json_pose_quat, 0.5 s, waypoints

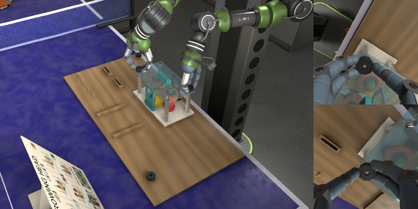R 413 1 144, 0 0 -100, -71 70 0, 19, tips 0 -18 143, 12 16 145, -12 19 146. L 318 202 144, 0 0 -100, 89 45 0, 19, tips 0 18 144, 12 -19 146, -12 -17 146. Base. Camera 948 938 901, -42 -62 -66, -84 54 2
{"right": {"position": [0.413, 0.001, 0.144], "rotation": [0.000, -0.386, 0.922, 0.002], "gripper": 0.019, "thumb": [0.000, -0.018, 0.143], "index": [0.012, 0.016, 0.145], "middle": [-0.012, 0.019, 0.146]}, "left": {"position": [0.318, 0.202, 0.144], "rotation": [0.002, -0.523, -0.852, -0.001], "gripper": 0.019, "thumb": [0.000, 0.018, 0.144], "index": [0.012, -0.019, 0.146], "middle": [-0.012, -0.017, 0.146]}, "base": [0.000, 0.000, 0.000]}

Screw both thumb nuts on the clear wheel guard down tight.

{"right": {"position": [0.414, 0.002, 0.146], "rotation": [-0.001, -0.402, 0.916, -0.002], "gripper": 0.023, "thumb": [0.000, -0.021, 0.144], "index": [0.012, 0.018, 0.146], "middle": [-0.012, 0.022, 0.146]}, "left": {"position": [0.317, 0.203, 0.145], "rotation": [0.001, -0.505, -0.863, -0.001], "gripper": 0.023, "thumb": [0.000, 0.021, 0.144], "index": [0.012, -0.021, 0.146], "middle": [-0.012, -0.019, 0.146]}}
